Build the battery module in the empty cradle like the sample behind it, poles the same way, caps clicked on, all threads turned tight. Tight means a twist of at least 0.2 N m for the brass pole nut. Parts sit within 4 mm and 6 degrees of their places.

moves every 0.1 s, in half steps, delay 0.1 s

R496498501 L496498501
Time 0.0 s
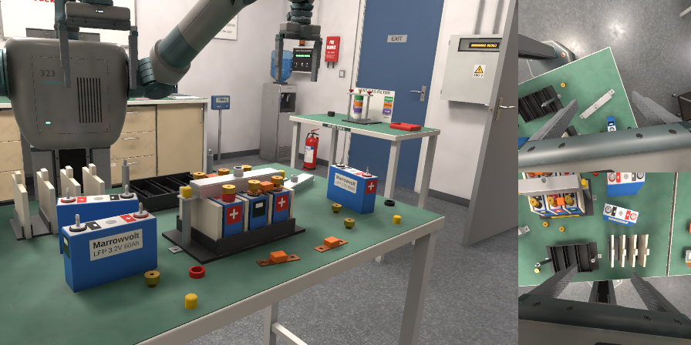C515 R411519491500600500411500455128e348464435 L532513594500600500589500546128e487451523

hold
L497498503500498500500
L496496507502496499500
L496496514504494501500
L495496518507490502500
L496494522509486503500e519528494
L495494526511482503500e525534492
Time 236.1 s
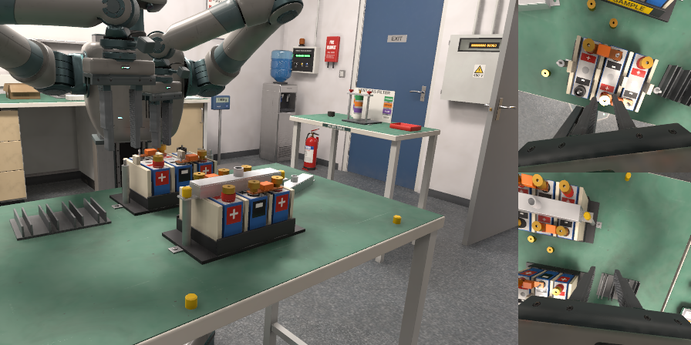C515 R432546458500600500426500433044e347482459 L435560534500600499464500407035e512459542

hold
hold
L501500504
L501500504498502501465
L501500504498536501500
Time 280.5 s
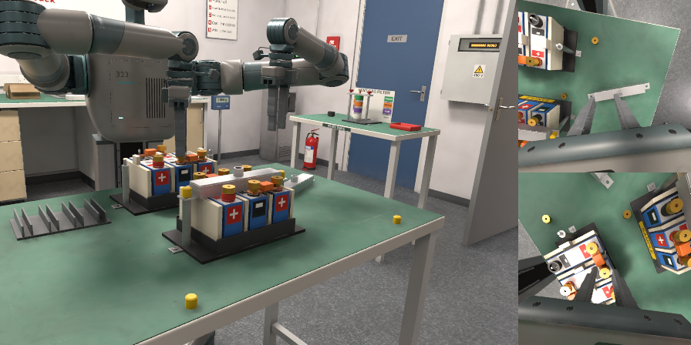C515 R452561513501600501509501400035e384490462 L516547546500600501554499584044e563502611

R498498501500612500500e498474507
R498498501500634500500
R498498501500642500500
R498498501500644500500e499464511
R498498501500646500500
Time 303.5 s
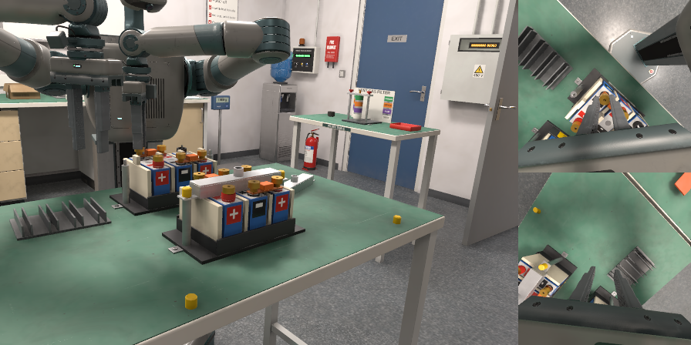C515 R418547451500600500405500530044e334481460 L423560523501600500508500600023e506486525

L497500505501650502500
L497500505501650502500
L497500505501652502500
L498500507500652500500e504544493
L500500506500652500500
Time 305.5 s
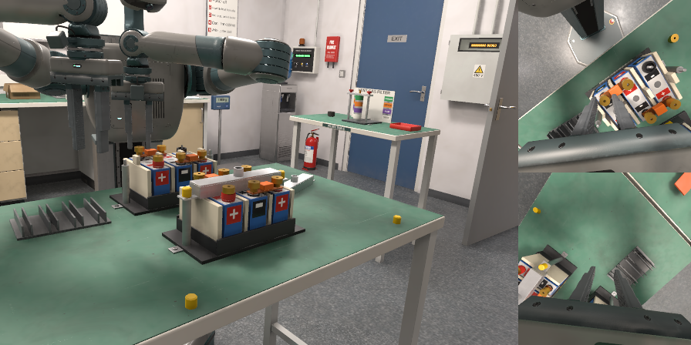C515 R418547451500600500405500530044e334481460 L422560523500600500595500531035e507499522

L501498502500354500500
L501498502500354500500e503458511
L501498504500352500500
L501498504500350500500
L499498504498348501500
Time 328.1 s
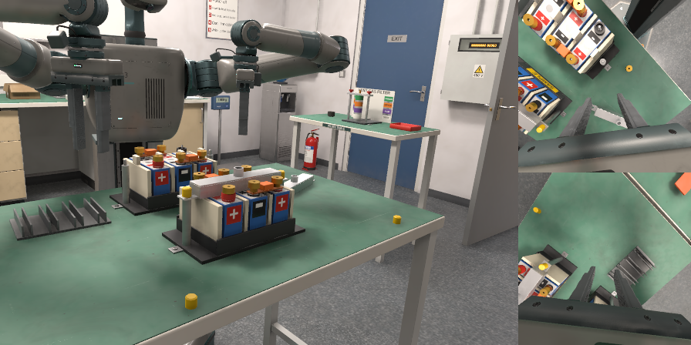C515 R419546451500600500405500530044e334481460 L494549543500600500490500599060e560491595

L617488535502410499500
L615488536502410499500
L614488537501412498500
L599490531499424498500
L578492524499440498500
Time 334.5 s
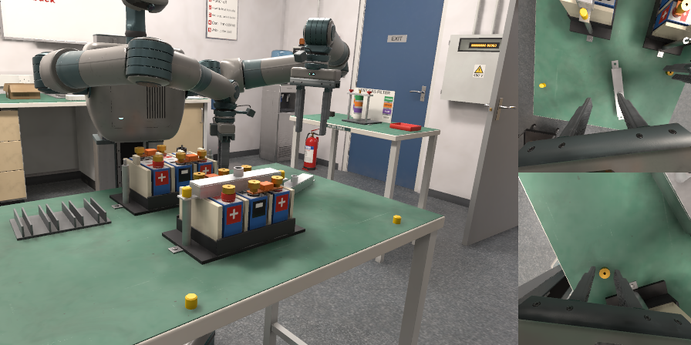C515 R476590569500600500521500402044e436503497 L539546536500600501414499550060e563497614

hold
hold
hold
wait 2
R498476494
R497448484
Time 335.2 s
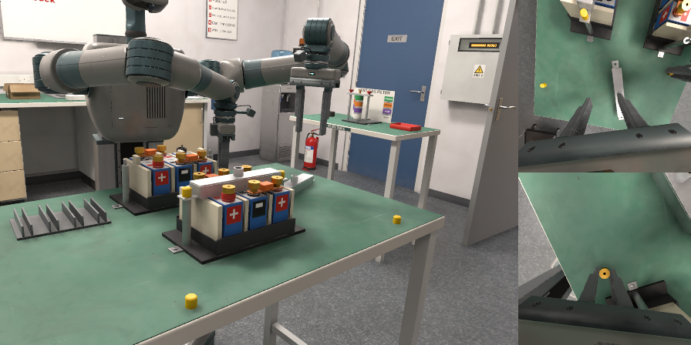C515 R476590569500600500521500402025e436503497 L539546536500600500414500550060e563497615

R497412461
R497386440
R496374426
R494372418
R487382408e428440449
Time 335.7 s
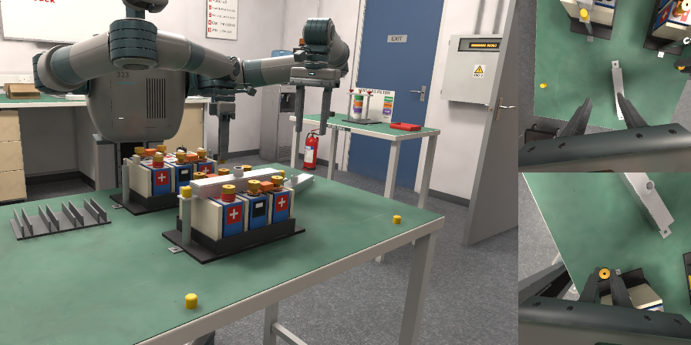C515 R476570558500600500521500402025e429493491 L539546536500600500414500550060e563497615

R481394401e423448446
R462414403e416458442
R443434417e416470444
R416456450e423476452
R399474485e432480462
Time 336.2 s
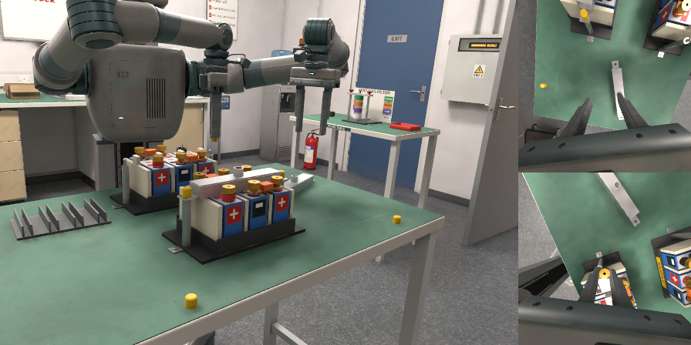C515 R470551539500600500521500402025e412483479 L539546536500600500414500550060e563497615

R389496519e450486473
R392514537501498502500e465492481
R415528538e484504488
R442532528
R470524518
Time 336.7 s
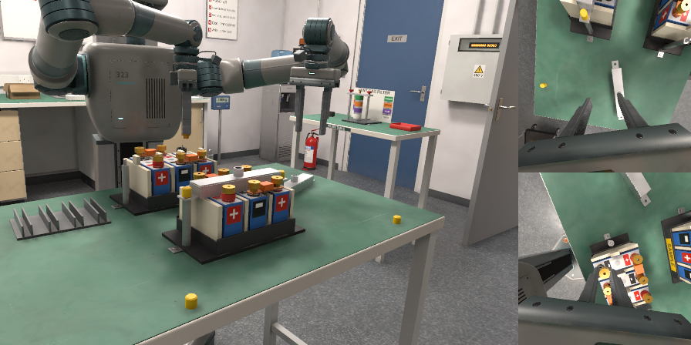C515 R450552543501600500522500402025e402479473 L539546536500600500414500550060e563497615

hold
hold
hold
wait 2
R498502501
R498506501499500498500
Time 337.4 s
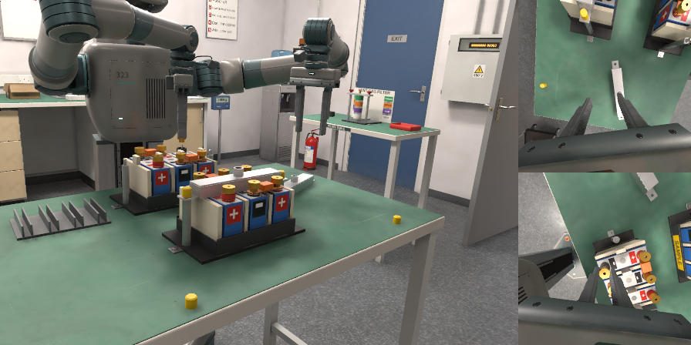C515 R447555544500600500522500402025e402481473 L539546536500600500414500550060e563497615

R498508501
R498510501
R498510501
R496512501
R496512501
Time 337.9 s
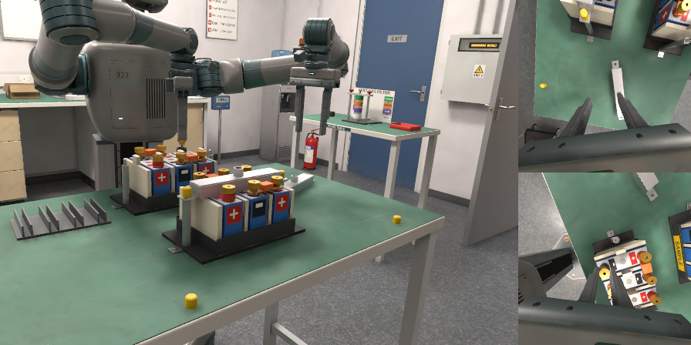C515 R448557544500600500522500402025e402482473 L539546536500600500414500550060e563497615

R496512501
R498510501
R498510501
R498508501
hold
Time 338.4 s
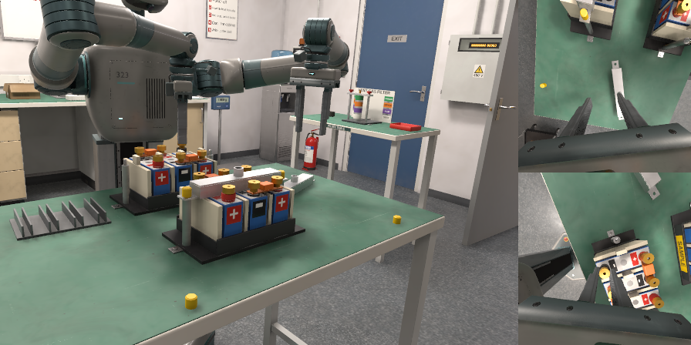C515 R448559544500600500522500402025e403484472 L539546536500600500414500550060e563497615

hold
R496498501
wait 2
R496498501500548500500
R496498501500596500500e494468508
R496498501500634500500
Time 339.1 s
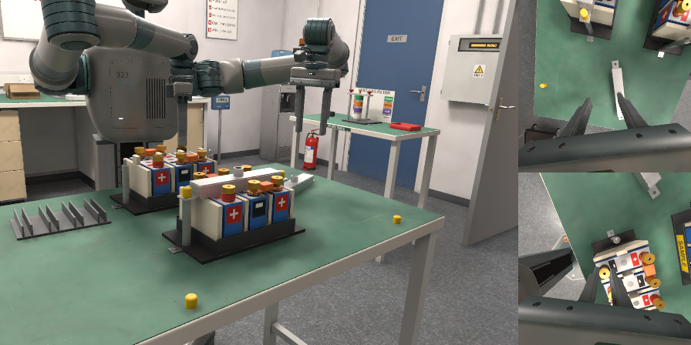C515 R448560544500600500517500402025e403484472 L539546536500600500414500550060e563497615

R496498501500644500500e490448516
R496498501500646500500
R496498501500648500500e490444522
R496498501500648500500
R496498501500648500500e492442528
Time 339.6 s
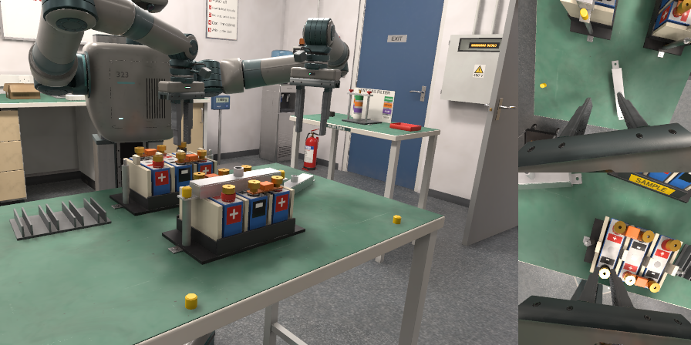C515 R448560544500600500426500433025e401473476 L539546536500600500414500550060e563497615

R496498501500648500500
R496498501500648500500e491440534
R497498503500648500500
R497498503500648500500e494438542
R497498503500648500500
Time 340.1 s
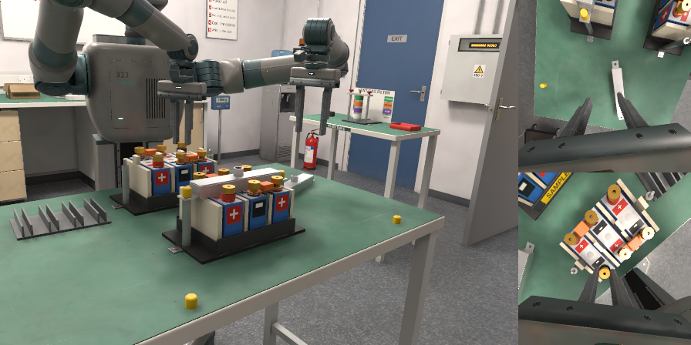C515 R447560544500600500405500532025e399461482 L539546536500600500414500550060e563497615

R497498503500648500500e494436550
R497498503500648500500
R499498502500648500500e496434562
R499498502500648500500
R498498501500648500500
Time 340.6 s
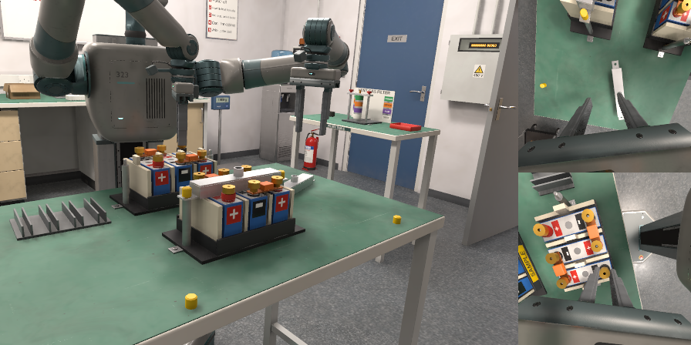C515 R447560544499600500483500599025e398447493 L539546536500600500414500550060e563497615

R498498501500646500500e498434582
R498498501500646500500
R498498501498648501500
R498498501498648501500
R498498501498648501500
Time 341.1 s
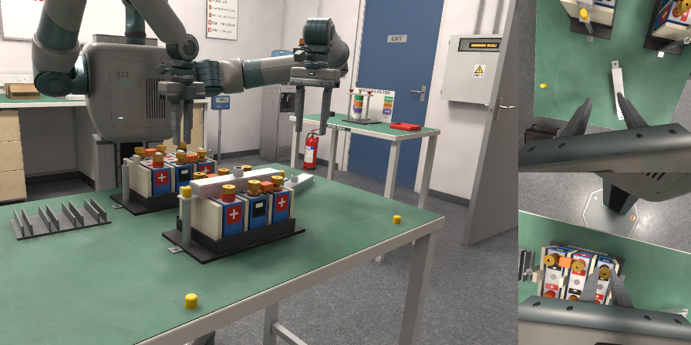C515 R447560544500600502578499563025e397433510 L539546536500600500414500550060e563497615

R498498501498632501510
R498498501498550501500
R498498499498456501500
R498498499498384501500
R497500497500354500500
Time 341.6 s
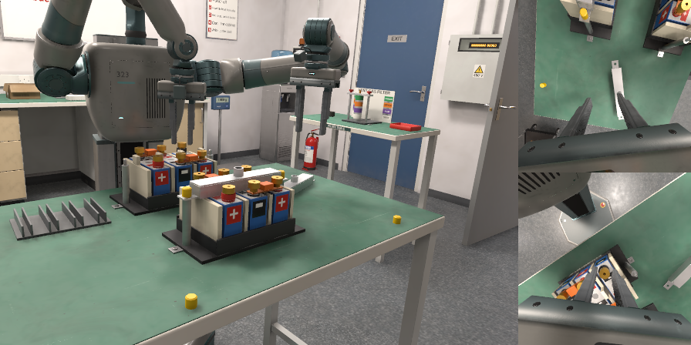C515 R448560545500600501600500504035e398427523 L539546536500600500414500550060e563497615

R496500499499348498500
R496498501499346498500
R496498501499346498500
R498498501500346500500
R498500501500348500500
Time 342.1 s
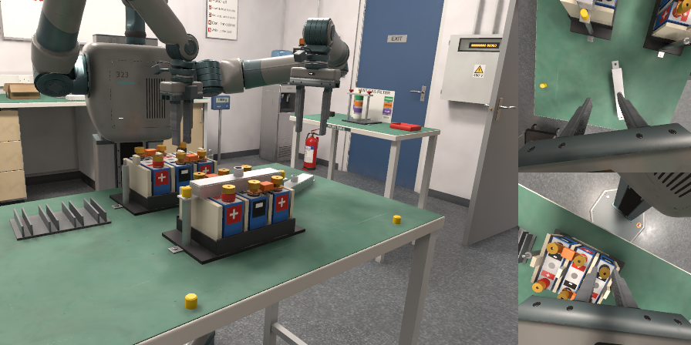C515 R447560544500600500543500590035e397439502 L539546536500600500414500550060e563497615

R500500500500348500500e510576428
R498500501500348500500
R496498501500346500500e508570445
R496498501500346500500
R496498501500346500500e509568455
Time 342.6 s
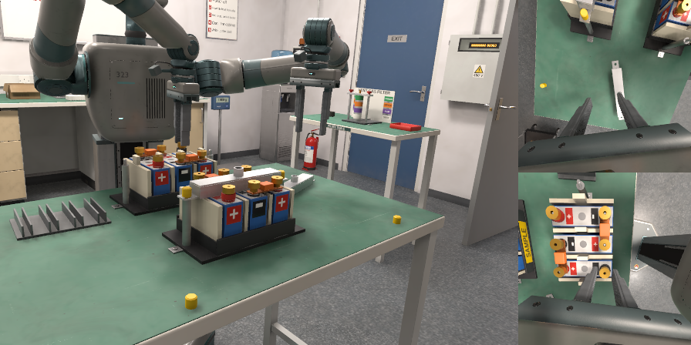C515 R448560544499600500439500579035e399454487 L539546536500600500414500550060e563497615

R498500501500346500500
R498500501500346500500e510566464
R499500502500348500500
R498498501500348500500e508560472
R496498501500348500500
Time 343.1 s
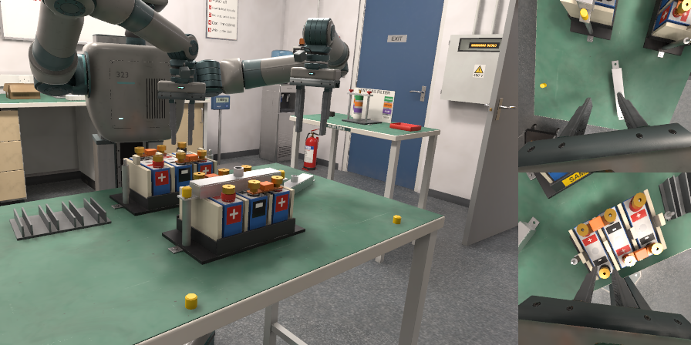C515 R448560544500600499402500480035e400468478 L539546536500600500414500550060e563497615

R498498501500346500500e510558476
R496500501500346500500
R498500501500346500500
R499500502500348500500e510556484
R499498502500350500500
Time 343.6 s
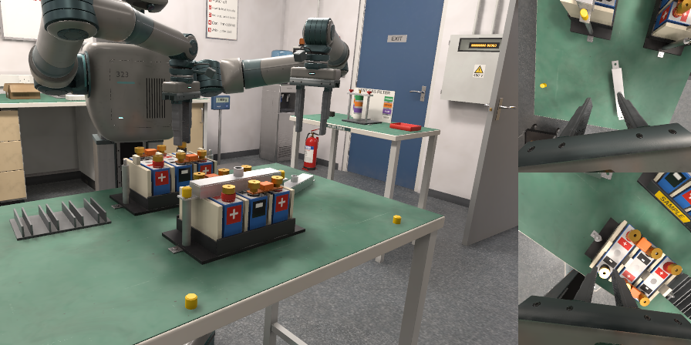C515 R447560544500600500474500403035e402481473 L539546536500600500414500550060e563497615

R497498503500352500500
R496498501499356498500e510548493
R496500501499392498500
R498500499499438498500
R496500501
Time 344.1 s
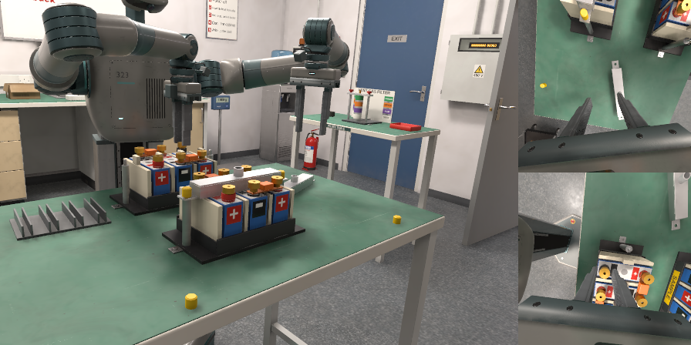C515 R448560544500600501570500428035e404491471 L539546536500600500414500550060e563497615

hold
hold
hold
R498498501500550500465
R498498501500598500500e494466506
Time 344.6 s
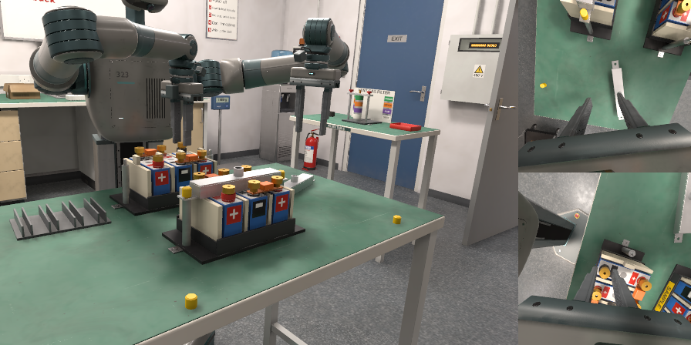C515 R447560544501600501576500435035e404491471 L539546536500600500414500550060e563497615

R498498501500638500500
R498498501500650500500
R498498501500654500500e492450515
R498498501500654500500
R498498501500654500500e489442518
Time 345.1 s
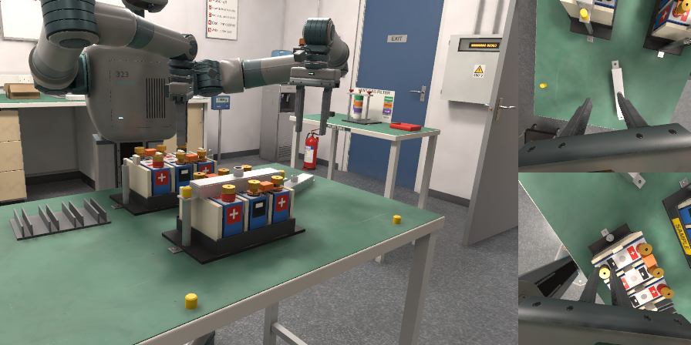C515 R448560544501600500489500401023e403483473 L539546536500600500414500550060e563497615

R498498501500652500500
R498498501500654500500
R498498501500654500500e490444524
R496498501500654500500
R496498501500652500500e490438530
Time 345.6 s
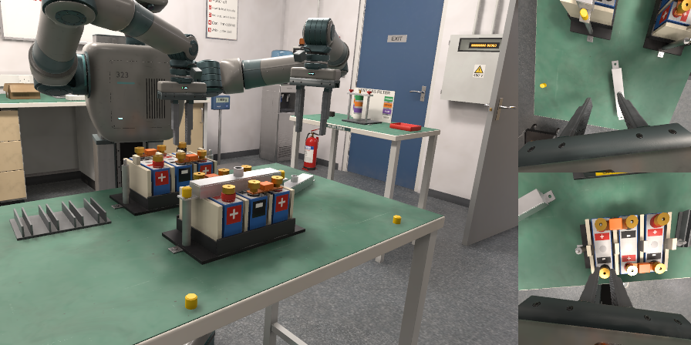C515 R448560544500600500406500465023e401472477 L539546536500600500414500550060e563497615

R496498501500652500500
R496498501500654500500e493436538
R496498501500654500500
R496498501500654500500e494434548
R496498501500652500500
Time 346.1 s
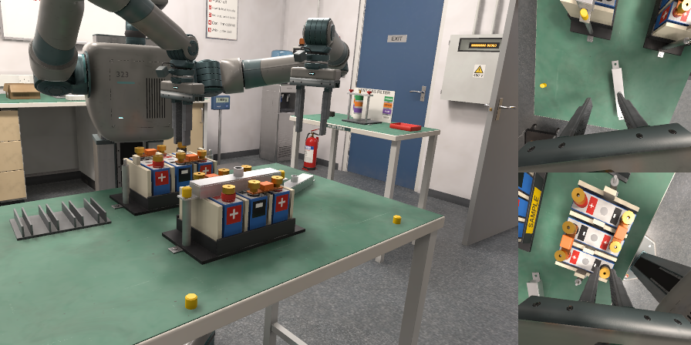C515 R448560544500600500427500568023e399458484 L539546536500600500414500550060e563497615

R496498501500652500500e495432560
R496498501501652502500
R496498501501654502500
R496498501499654502500e500432582
R496498501498654501500
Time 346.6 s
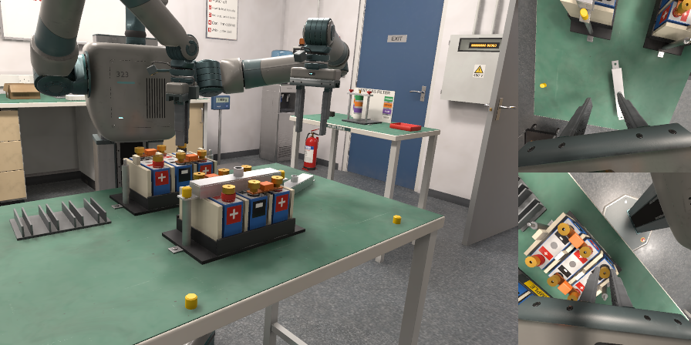C515 R447561544500600501528499596023e397444496 L539546536500600500414500550060e563497615

R496498501498652501500
R496498501498652501500
R496498501498652501500
R498498501498638501512
R496498501498556501500
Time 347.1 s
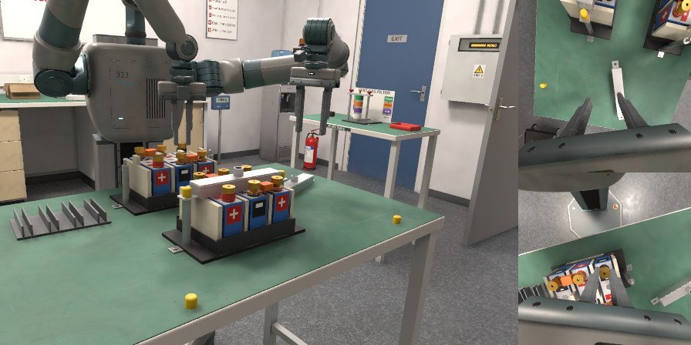C515 R448561544500600501598499518023e397430515 L539546536500600500414500550060e563497615

R496498501498460501500
R498498499500384500500
R499498496500354500500
R499498498500346500500
R498498501500346500500
